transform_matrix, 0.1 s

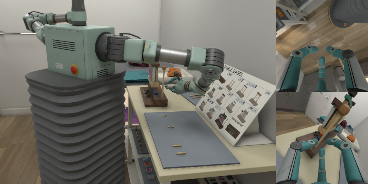R 487 -218 150, 33 91 -24, 94 -34 1, 26, tips 0 -21 146, 18 11 147, -19 10 147. L 318 349 282, 0 0 -100, -71 -71 0, 29, tips 0 22 147, 19 -11 147, -20 -11 147. Base. Camera -693 -838 571, 77 55 -33, 59 -81 2
right matrix: 0.071 0.941 0.331 0.487 0.226 -0.339 0.913 -0.218 0.972 0.010 -0.237 0.150; gripper: 0.026; thumb: 0.000 -0.021 0.146; index: 0.018 0.011 0.147; middle: -0.019 0.010 0.147
left matrix: 0.707 -0.707 0.000 0.318 -0.707 -0.707 0.002 0.349 -0.002 -0.001 -1.000 0.282; gripper: 0.029; thumb: 0.000 0.022 0.147; index: 0.019 -0.011 0.147; middle: -0.020 -0.011 0.147
base: 0.000 0.000 0.000

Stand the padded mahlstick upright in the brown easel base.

right matrix: 0.076 0.942 0.327 0.463 0.241 -0.336 0.911 -0.239 0.968 0.009 -0.252 0.159
left matrix: 0.707 -0.707 -0.001 0.318 -0.707 -0.707 0.001 0.349 -0.002 0.000 -1.000 0.282; middle: -0.019 -0.011 0.146
